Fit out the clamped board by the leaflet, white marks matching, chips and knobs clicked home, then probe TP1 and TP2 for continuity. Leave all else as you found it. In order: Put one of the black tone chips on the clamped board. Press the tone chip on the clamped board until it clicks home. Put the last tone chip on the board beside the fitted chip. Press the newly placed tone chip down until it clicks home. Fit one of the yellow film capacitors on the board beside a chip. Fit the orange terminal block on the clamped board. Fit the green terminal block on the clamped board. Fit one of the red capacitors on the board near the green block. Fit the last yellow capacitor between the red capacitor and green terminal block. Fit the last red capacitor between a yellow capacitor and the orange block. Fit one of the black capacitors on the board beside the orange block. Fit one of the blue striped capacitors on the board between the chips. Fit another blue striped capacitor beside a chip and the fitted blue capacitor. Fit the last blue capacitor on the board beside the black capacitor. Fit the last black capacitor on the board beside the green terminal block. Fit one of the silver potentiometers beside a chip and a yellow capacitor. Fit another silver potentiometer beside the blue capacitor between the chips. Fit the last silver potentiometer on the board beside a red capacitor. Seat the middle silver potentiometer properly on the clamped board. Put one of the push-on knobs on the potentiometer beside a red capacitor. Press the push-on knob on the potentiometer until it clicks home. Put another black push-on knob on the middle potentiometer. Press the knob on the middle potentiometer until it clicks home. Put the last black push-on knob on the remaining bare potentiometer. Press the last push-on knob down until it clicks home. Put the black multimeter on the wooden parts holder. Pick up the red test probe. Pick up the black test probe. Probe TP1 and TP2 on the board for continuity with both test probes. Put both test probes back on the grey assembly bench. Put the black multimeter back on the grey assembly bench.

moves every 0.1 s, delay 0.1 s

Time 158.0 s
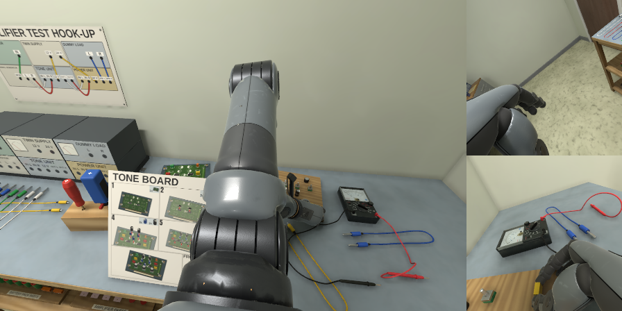C536 R572645373529563572587515453005t517531623i525560625m506545563r486543557e513530350 L371554181499600500599501489096t517513622i529394623m506393625r482393621e443554116 E417535

R500501500
R500500500
R501500500500498500500
hold
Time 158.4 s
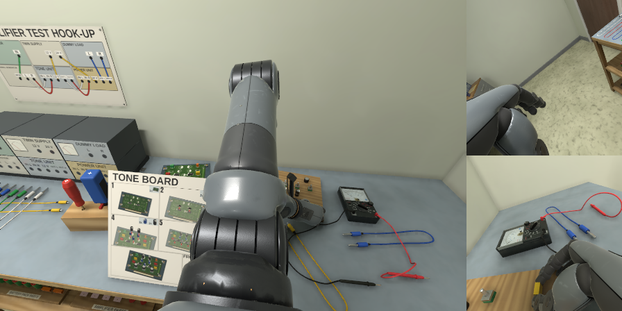C536 R572645373528563572587515453005t517531623i525560625m506545563r486543557e513530350 L371554181499600500599501489096t517513622i529394623m506393625r482393621e443554116 E417535

R500502499
hold
R500502500
Rt499510497i499490497
